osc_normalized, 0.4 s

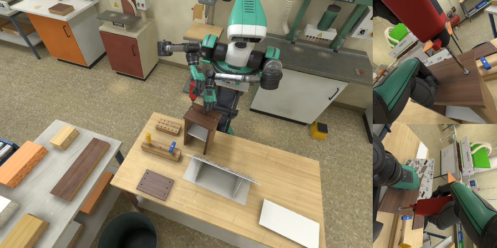R 452 -166 487, 36 -18 -91, 47 88 1, 36, tips 13 21 124, 26 70 125, 3 75 126, -13 61 120, -27 66 109. L 444 -91 334, 32 6 -95, -92 -23 -32, 0, tips 21 -44 80, 17 -50 125, 6 -44 75, -10 -40 66, -22 -39 60. Base. Camera 1208 29 1209, -58 -18 -80, -33 94 3

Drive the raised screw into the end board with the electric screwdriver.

[-0.038, 0.012, 0.011, 0.017, -0.007, 0.044, 0.56, 0.000, 0.000, 0.000, 0.000, 0.000, 0.000, -0.003, -0.010, -0.006, 0.000, -0.006, -0.004, 0.000, 0.000, 0.000, 0.000, 0.000, 0.000, 0.000, 0.000, 0.000, 1.00, 0.000, 0.000, 0.000, 0.000, 0.000, 0.000, 0.000, 0.000, 0.000, 0.000, 0.000, 0.000, 0.000, 0.000, 0.000, 0.000, 0.000, 0.000]
